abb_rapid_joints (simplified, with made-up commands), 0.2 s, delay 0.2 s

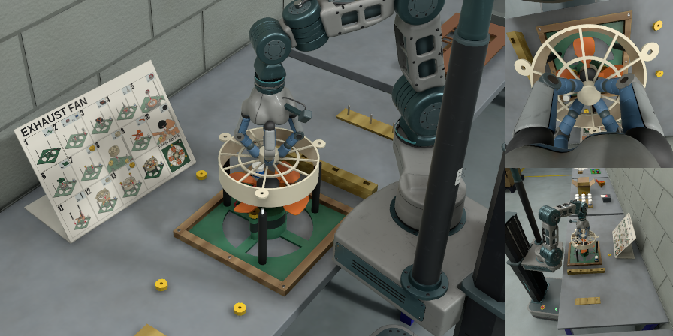R joints 42 -103 5 105 0 69 13, 347 187 1018, 0 0 -100, 66 75 0, 34, tips 0 -27 156, 27 0 156, 0 26 156, -26 0 156. Torso joints 577. Base. Camera -609 1089 2024, 58 -52 -63, -67 -74 0
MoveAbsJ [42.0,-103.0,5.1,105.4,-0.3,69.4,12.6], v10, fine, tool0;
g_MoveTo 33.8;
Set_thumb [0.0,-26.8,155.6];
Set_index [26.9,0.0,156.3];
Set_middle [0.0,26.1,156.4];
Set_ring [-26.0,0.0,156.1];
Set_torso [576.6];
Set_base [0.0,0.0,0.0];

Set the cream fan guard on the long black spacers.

MoveAbsJ [42.5,-103.4,7.0,108.5,-0.2,64.5,11.6], v80, fine, tool0;
g_MoveTo 19.1;
Set_thumb [0.0,-1.8,142.5];
Set_index [-12.1,-1.0,130.3];
Set_middle [1.0,-12.9,130.4];
Set_ring [12.0,-1.0,132.1];
